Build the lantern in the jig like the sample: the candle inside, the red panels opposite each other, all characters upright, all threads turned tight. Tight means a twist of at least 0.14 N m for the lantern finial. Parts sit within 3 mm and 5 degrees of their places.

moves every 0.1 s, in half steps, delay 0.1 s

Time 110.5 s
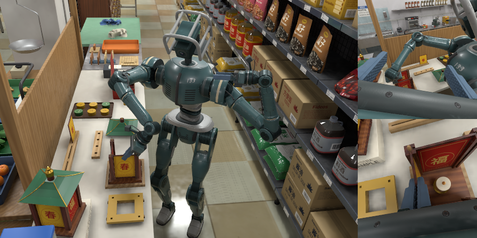C532 R442744543436576492487499599003e432670599 L544647576403507521522532592110e619715566

hold
hold
R500500500
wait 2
R500500500
R500500500500500500517
hold
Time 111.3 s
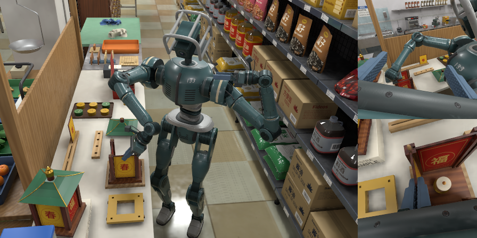C532 R442744543436576492487499599003e432670599 L544647576403507521522532592110e619715566

hold
hold
hold
R500486500
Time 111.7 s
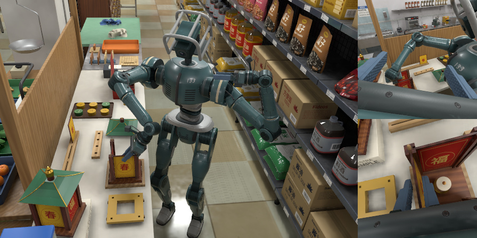C532 R442744543436576492487499599020e432670599 L544647576403507521522532592110e619715566

R500470502500500500514
R484452517500490500500
R463438536500480500500
R447434551500472498500
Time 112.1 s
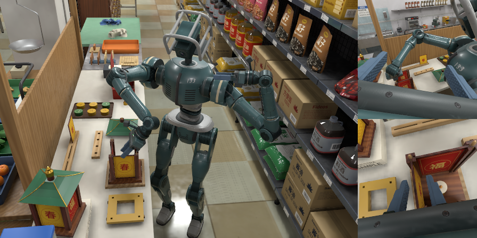C532 R439736545436576489481499598034e430666602 L544647575403507521522531592110e619715566

R440440558500468498500
R435446563500466500500
R434456567500464500500
R433470571500464498500e425486626
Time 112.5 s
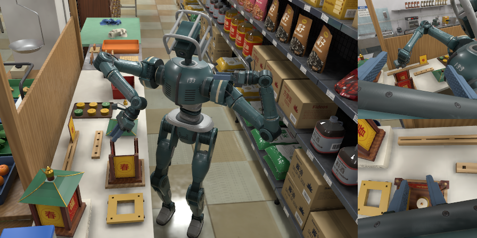C532 R425724558442577473458499591034e411655621 L544647576403507521522532592110e618715566

R431480572502464498500e429502637
R429490574502464500500e431534648
R428498576500466500500e437570655
R428502576500468500500e452594662
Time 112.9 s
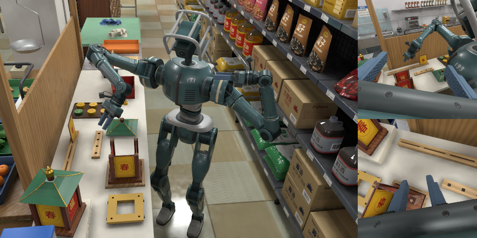C532 R410720574452577459434499575034e395656651 L544647576403507521522532592110e618715566

R426500575500466500500e479602663
R428500576500466500500e504606660
R428500576500466500500
R426502575500466500500
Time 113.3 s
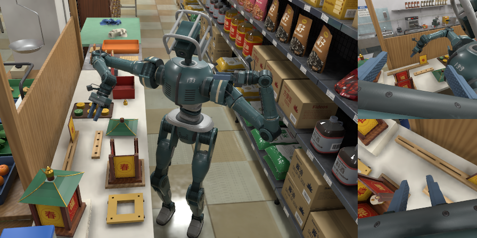C532 R394720591464578448417499556034e389678687 L544647576403507521522532592110e618715566

R426502577500466500500
R428504578500464502500
R428510578500464502500e549568554
R430522576502464502500e541554539
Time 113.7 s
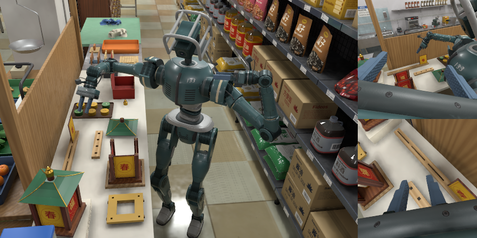C532 R378720608479578441406500533034e400699710 L544647576403507521522532592110e618715566

R433532573502464502500e532538526
R436546569502464502500e523528517
R440556566502464502500e515520509
R443560562502466502500
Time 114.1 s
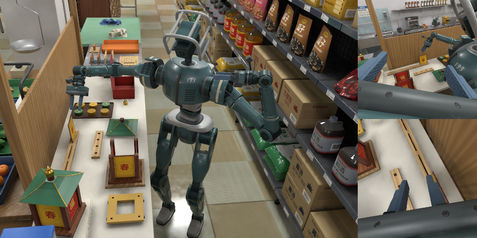C532 R364729624496578438400500506034e407709716 L544647576403507521522532592110e618715566

R449562555502470502500
R466554528502478500500
R486540499500490500500
R496522489
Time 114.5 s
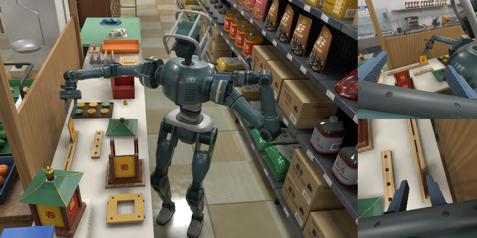C532 R355741633509579439401501487034e407709716 L544647576403507521522532592110e618715566

R499508496502500502500
R500502500
hold
hold
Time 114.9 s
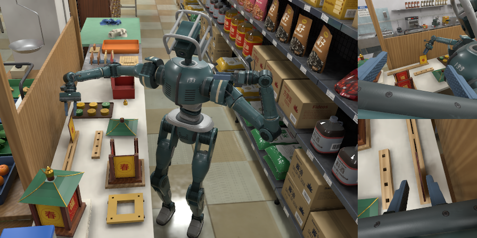C532 R355743632508579439401500486034e406708715 L544647576403507521522532592110e619715566

R501510494
R502522488e499506496
R501530486e499506496
R501534486500500502500e499504496
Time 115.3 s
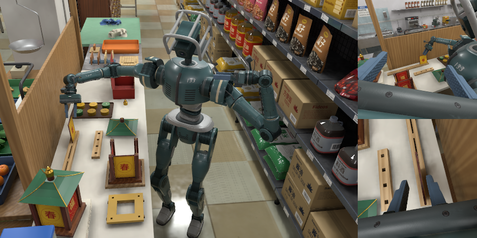C532 R355746630508579439401500486034e406709715 L544647576403507521522532592110e619715566

R503530486e498498498
R502526490e496492499
R501518496e496492499
R500506498
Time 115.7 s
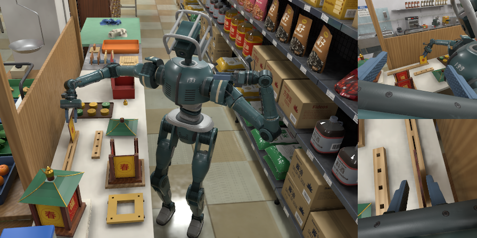C532 R355753628508579439401499486034e405708714 L544647576403507521522532592110e618715566

hold
R500500500500502500466
hold
hold
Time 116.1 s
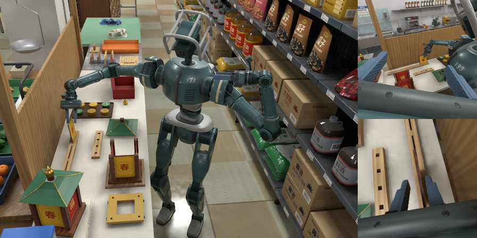C532 R355753627507579439401499487026e405708714 L544647576403507521522532592110e618715566

hold
hold
hold
R500498500
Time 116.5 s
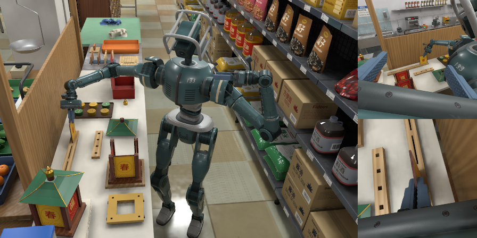C532 R355753627507579439401499487003e405708714 L544647576403507521522532592110e618715566

R500486500
R500470500
R507458493500502500500
R519452487500508500500
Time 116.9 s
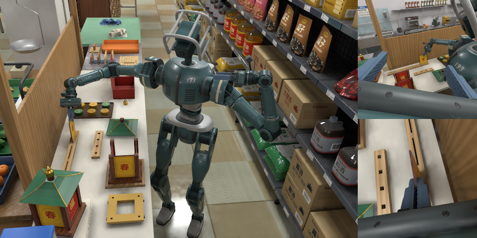C532 R355748627507579439401499487003e405707714 L544647576403507521522532592110e618715566

R535446476500520500500e512506512
R552444463498530498500e512510511
R559442456498534498500e507502507
R564440453500534500500e498490502
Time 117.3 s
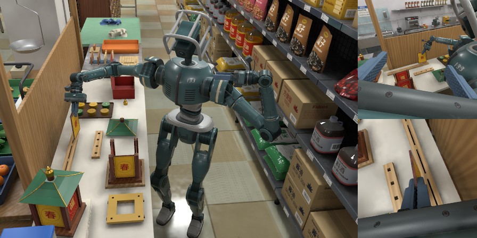C532 R364737621496579438400499504003e407708716 L544647576403507521522532592110e619715566

R566438454500536500500e487482491
R566438456498536498500e477474481
R564440455498536498500e467464471
R564442455500536498500e456452453
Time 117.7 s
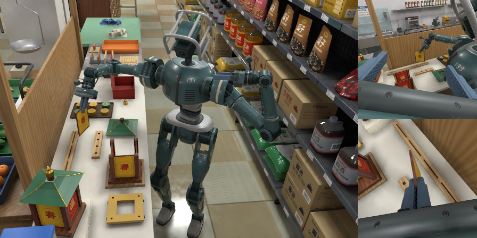C532 R378723611479578441405498531003e404704715 L544647576403507521522532592110e618715566

R564440455500536498500
R563438457500538498500
R565440458500538498500
R565440458500536498500
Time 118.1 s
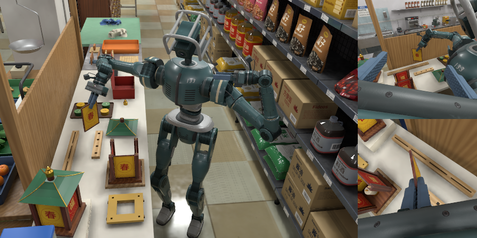C532 R392709601464578449417498556003e394690702 L544647576403507521522532592110e619715566

R563440459500536500500e484386395
R565440458498538500500
R565446458498538500500
R565454458500536500500
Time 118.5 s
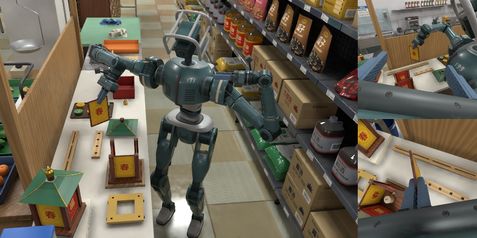C532 R407696592451577460436499577003e390666678 L544647576403507521522532592110e618715566

R568470456500536500500
R570490456500536500500e554430388
R572512455500536500500e566438391
R572528455500536500500e577444395
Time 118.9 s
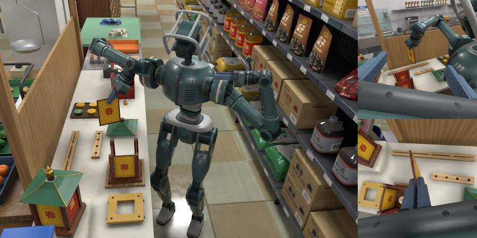C532 R422692582441577476460498591003e399647653 L544647576403507521522532592110e619715566

R570538456500534500500e577466399
R565540460498532500500e573482408
R546538472498522500500e559486438
R523534486500510500500e535492468
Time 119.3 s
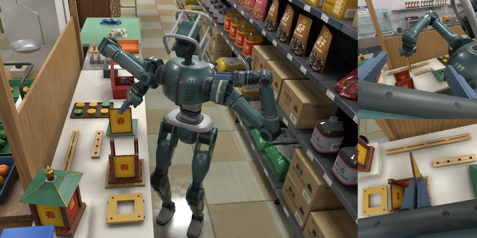C532 R437700573437577490484499599003e416639631 L544647575403507521522532592110e619715566

R507522497500504498500e512500488
hold
hold
hold
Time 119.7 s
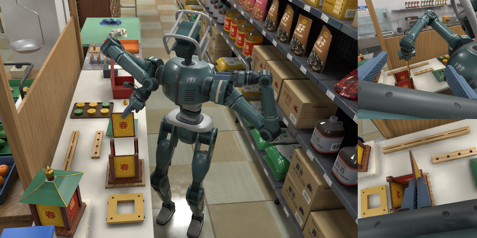C532 R438704572437577493487499599003e421638626 L544647576403507521522532592110e618715566

hold
R500504500
R498508498
R498510498
R500512500
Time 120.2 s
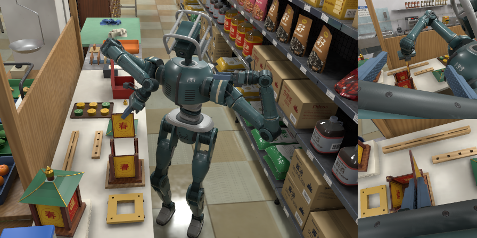C532 R438705572437577493486498599003e421638626 L544647576403507521522532592110e619715566

R500512500
R498510500
R498510500
R500512500
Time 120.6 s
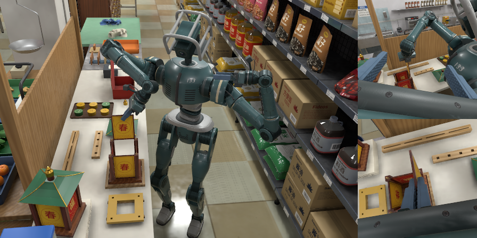C532 R438707572437577492486499599003e421639625 L544647576403507521522532592110e619715566

R500512500
R500508500
R500504500
hold
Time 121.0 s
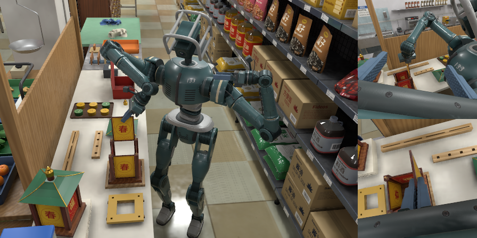C532 R438709572437577492486499599003e420640624 L544647576403507521522532592110e619715566

hold
R500516500
R500534500
R500550500
R502558500
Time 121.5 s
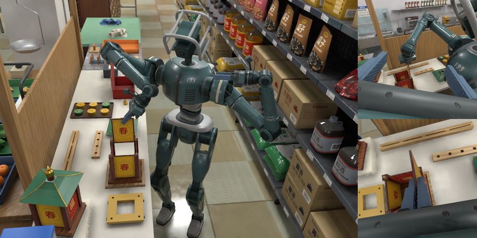C532 R438713572437577492486499599003e420642623 L544647576403507521522532592110e619715566

R500564500
R500564500498500500500
R500564500
R500564500
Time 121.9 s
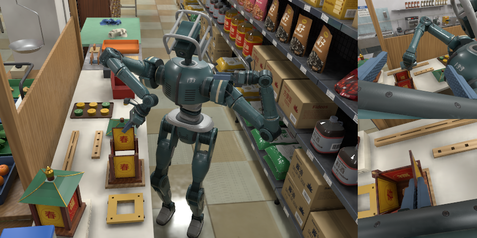C532 R438727572437577492486499599003e420648617 L544647576403507521522532592110e619715566

R500560500
R500552500e508524479
R502540500
R502526500
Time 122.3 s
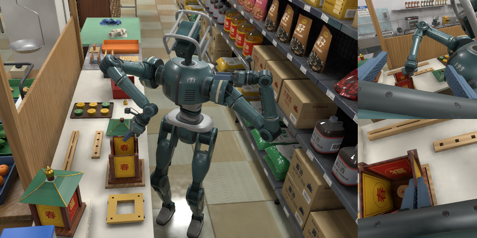C532 R438740572437577492486499599003e421655612 L544647576403507521522532592110e619715566

R500520500
R498516500
R500508500
hold
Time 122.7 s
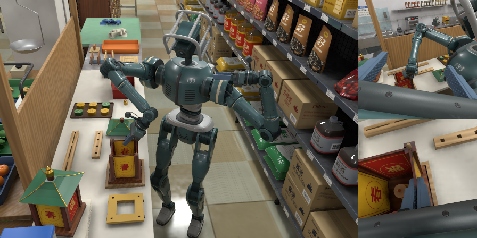C532 R438745572437577491486500599003e421658610 L544647576403507521522532592110e619715566

R500502500500500500500
hold
R500500500
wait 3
R500500500500500500517
hold
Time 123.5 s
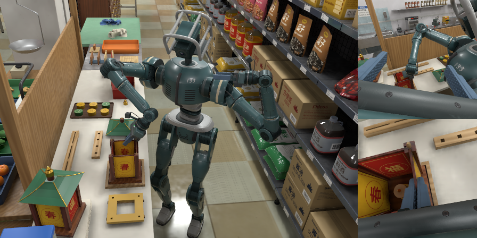C532 R438745572437577491486500599003e422658610 L544647576403507521522532592110e619715566

hold
hold
hold
R500488500
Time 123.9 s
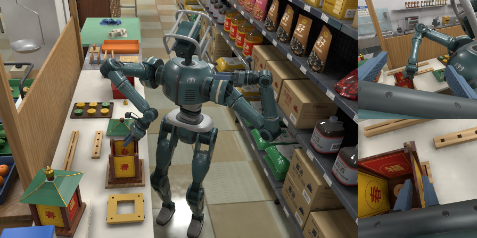C532 R438745572437577491486500599020e422658610 L544647576403507521522532592110e619715566

R500470500
R500448500
R500432500
R500438502
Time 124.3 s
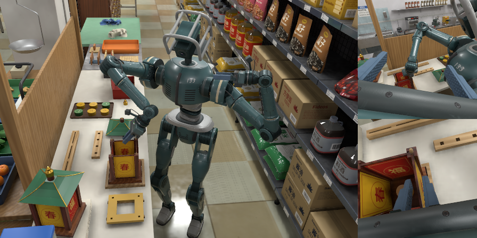C532 R438739572437577491486500599020e421654613 L544647576403507521522532592110e619715566

R500456500
R500476500
R500492500
hold
